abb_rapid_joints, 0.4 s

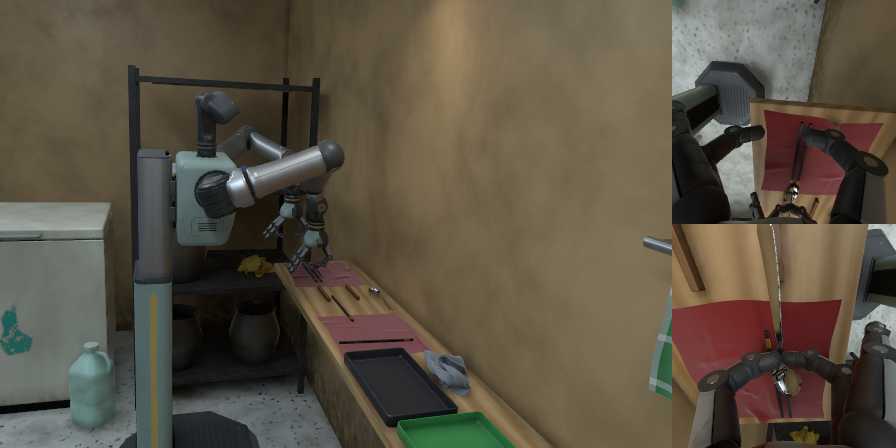R joints 114 5 -117 107 -60 14 12, 444 16 54, 2 0 -100, -100 2 -2, 0, tips 0 -11 128, 23 92 138, 0 5 129, -23 89 140. L joints 125 56 -124 131 -75 12 -19, 408 276 100, 0 -1 -100, 100 1 0, 39, tips 0 29 129, 23 -102 129, 0 -28 130, -23 -102 130. Torso joints 708. Base. Camera -91 -1903 691, 29 93 -23, 96 -29 6
T_ROB_R: MoveAbsJ [113.7,4.9,-117.4,107.1,-59.6,14.5,11.7], vmax, fine, tool0;
T_ROB_R: g_MoveTo 0.0;
T_ROB_R: Set_thumb [0.0,-11.4,128.3];
T_ROB_R: Set_index [23.0,91.8,138.0];
T_ROB_R: Set_middle [0.0,5.0,129.4];
T_ROB_R: Set_ring [-23.0,88.6,140.0];
T_ROB_L: MoveAbsJ [125.1,56.5,-123.8,130.7,-74.8,11.6,-19.0], vmax, fine, tool0;
T_ROB_L: g_MoveTo 39.5;
T_ROB_L: Set_thumb [0.0,29.3,129.1];
T_ROB_L: Set_index [23.0,-102.4,129.1];
T_ROB_L: Set_middle [0.0,-27.9,130.5];
T_ROB_L: Set_ring [-23.0,-102.3,129.5];
Set_torso [708.3];
Set_base [0.0,0.0,0.0];

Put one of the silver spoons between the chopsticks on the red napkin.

T_ROB_R: MoveAbsJ [112.7,-3.3,-116.4,97.6,-59.9,17.2,9.9], vmax, fine, tool0;
T_ROB_R: Set_thumb [0.0,-8.8,126.7];
T_ROB_R: Set_index [23.0,92.1,138.3];
T_ROB_R: Set_middle [0.0,1.5,127.3];
T_ROB_R: Set_ring [-23.0,89.2,139.5];
T_ROB_L: MoveAbsJ [125.4,57.7,-124.2,130.8,-75.3,11.3,-20.1], vmax, fine, tool0;
T_ROB_L: g_MoveTo 39.8;
T_ROB_L: Set_thumb [0.0,29.6,129.2];
T_ROB_L: Set_index [23.0,-101.9,129.7];
T_ROB_L: Set_middle [0.0,-28.0,130.4];
T_ROB_L: Set_ring [-23.0,-102.2,129.6];
Set_torso [707.3];
